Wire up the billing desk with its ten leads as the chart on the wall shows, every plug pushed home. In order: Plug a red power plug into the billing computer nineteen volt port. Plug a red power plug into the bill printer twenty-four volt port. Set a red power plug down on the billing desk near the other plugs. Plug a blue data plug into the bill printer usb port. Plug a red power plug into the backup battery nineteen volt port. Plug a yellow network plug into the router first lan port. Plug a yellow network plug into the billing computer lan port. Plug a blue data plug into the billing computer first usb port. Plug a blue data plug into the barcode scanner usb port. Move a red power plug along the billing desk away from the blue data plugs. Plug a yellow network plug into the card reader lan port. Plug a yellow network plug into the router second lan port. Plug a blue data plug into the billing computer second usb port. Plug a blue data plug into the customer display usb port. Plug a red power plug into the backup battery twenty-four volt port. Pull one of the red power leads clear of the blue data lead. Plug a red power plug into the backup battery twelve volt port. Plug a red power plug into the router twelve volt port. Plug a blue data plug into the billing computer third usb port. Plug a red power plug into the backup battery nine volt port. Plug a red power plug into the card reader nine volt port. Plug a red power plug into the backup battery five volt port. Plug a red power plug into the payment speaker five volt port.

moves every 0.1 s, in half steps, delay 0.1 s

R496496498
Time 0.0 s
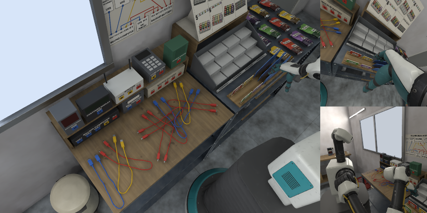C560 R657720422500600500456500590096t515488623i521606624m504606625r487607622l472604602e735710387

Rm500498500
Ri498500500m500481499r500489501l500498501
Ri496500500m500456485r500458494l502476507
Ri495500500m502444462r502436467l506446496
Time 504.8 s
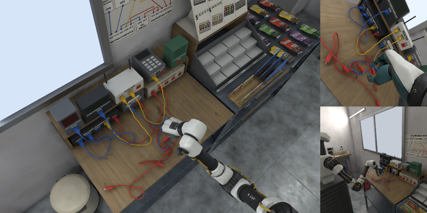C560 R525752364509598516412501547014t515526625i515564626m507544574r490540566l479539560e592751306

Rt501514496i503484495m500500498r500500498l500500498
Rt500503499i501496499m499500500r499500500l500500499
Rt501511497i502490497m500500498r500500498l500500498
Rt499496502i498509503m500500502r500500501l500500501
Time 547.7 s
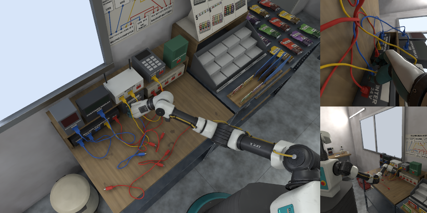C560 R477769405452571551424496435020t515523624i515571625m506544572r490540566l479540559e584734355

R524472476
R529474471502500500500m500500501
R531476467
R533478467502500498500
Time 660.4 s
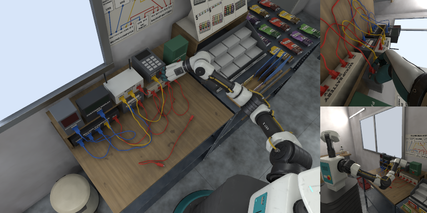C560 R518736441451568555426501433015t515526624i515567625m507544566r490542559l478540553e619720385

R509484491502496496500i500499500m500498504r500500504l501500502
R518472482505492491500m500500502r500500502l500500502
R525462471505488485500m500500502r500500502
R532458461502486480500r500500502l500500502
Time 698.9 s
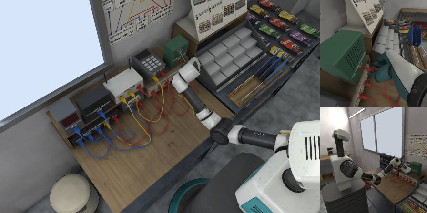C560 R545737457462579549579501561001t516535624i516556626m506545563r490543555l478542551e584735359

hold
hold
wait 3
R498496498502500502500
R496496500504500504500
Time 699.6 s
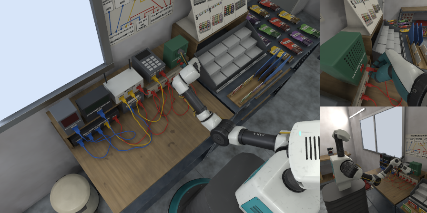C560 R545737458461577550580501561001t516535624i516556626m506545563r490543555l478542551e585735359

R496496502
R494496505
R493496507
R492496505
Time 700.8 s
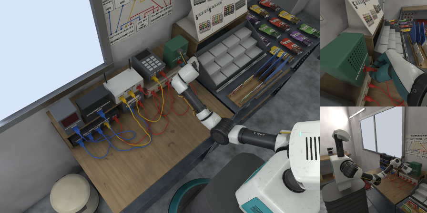C560 R543737460460576552580501560000t514535624i516556626m506545563r490543555l478542551e584734361

R486496505
R484496506
R484496506
R486496503
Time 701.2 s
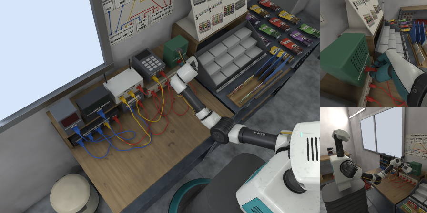C560 R542736461460576552580501559000t514536624i516557626m506545563r490543555l478542551e583732361

hold
R488496501
R490496503
R494496503
R500496500
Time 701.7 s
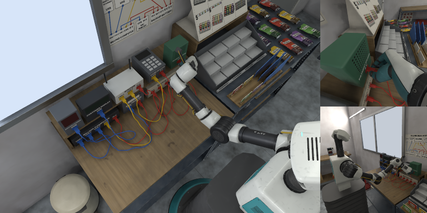C560 R542737461460576552580501559000t514536623i516557626m506545563r490543555l478542551e583732362

R502496498
R504496496
hold
hold
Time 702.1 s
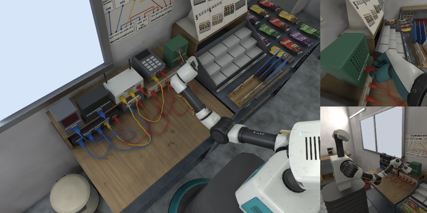C560 R542737461460575552580501560000t515536624i516557626m506545563r490543555l478542551e584733361

hold
R500496496t505526489i505473486
Rt502509497i502490496
Rt500499500i500501500
Rt499497500i499503500
Rt500496500i499505500
Rt500486500i499515499m500499505r500498504l500498504
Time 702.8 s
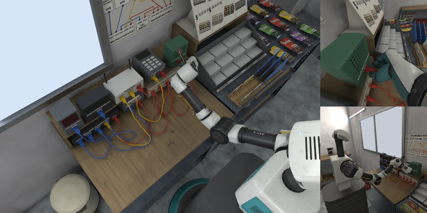C560 R542737461460575552580501560004t515533624i516559626m506545563r490543555l478542551e584733361

Rt500488500i499513499m500499504r500499503l500499503
Rt500493500i499508500m500499508r500498507l501498506
Rm500500506r500499504l501500503
Rm500500506l500500503
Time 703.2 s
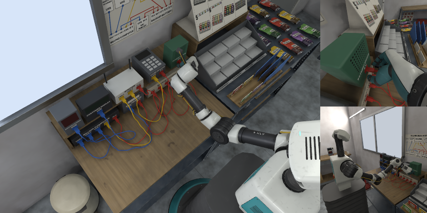C560 R542737461460575552580502560021t515522624i515572625m507543569r490541561l478540555e584733361

R502494496m500500502r500500502l500500502
R511482485m500500502r500500502
R521468470r500500502
R535460452r500500502l501500501
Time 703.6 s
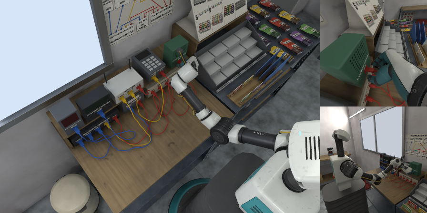C560 R544735459460575552580502560021t515522624i515572626m507543573r490540564l478540558e584735359

R546460441r500500502
R552466437
R550472437l500499501
R545480443
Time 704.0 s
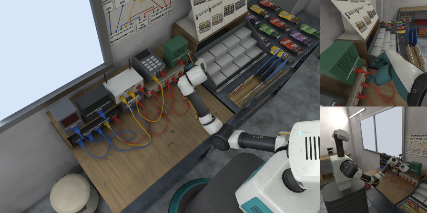C560 R552728450459575552580502560021t515522624i515572626m507543574r490540566l479540559e585739354

R537484450
R528490461
R516494476
hold
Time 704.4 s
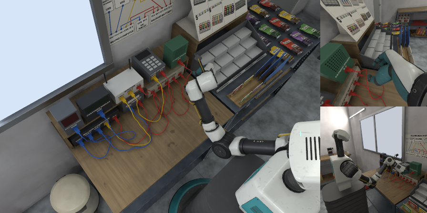C560 R560725439460575552580502560021t515522624i515572626m507543574r490540566l479539560e586743346

hold
hold
hold
hold
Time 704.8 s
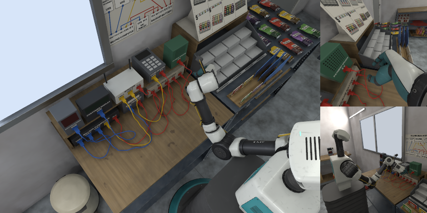C560 R561726439460575552580501560021t515522624i515572626m507543574r490540566l479539560e586743346

B496500500
B485500500
B470500500
B455500500
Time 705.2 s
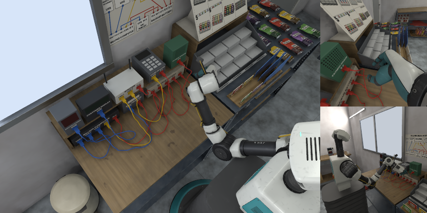C560 R564726436460576552580501560021t515522624i515572626m507543574r490540566l479539560e590744341

B446500500
B443500501
B447500501
B455500500
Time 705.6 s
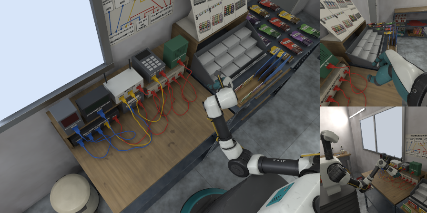C560 R581725416459575552580502560021t515522624i515572626m507543574r490540566l479539560e605744324

B468500500
B484500500
hold
hold
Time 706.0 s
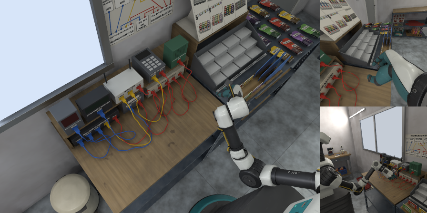C560 R586725410460575552580501560021t515522624i515572626m507543574r490540566l479539560e611743318

hold
hold
hold
hold
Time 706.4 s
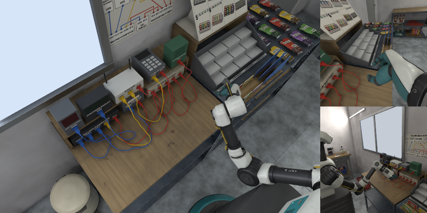C560 R585725411460575552580501560021t515522624i515572626m507543574r490540566l479539560e611743317

hold
hold
hold
hold
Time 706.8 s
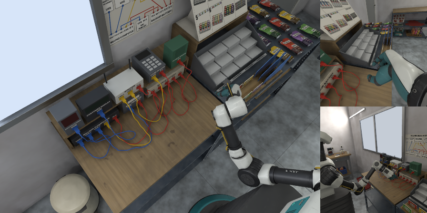C560 R585726411460575552580501560021t515522624i515572626m507543574r490540566l479539560e611743318

hold
hold
hold
hold
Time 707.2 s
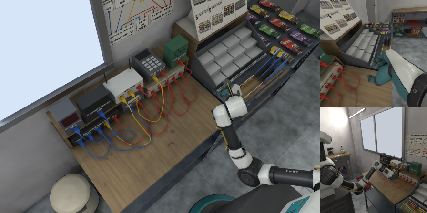C560 R585725410460575552580501560021t515522624i515572626m507543574r490540566l479539560e611743318

hold
hold
hold
hold
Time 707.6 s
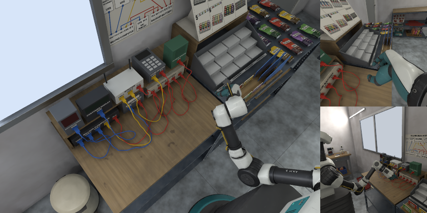C560 R585726410460575552580501560021t515522624i515572626m507543574r490540566l479539560e611743318

done
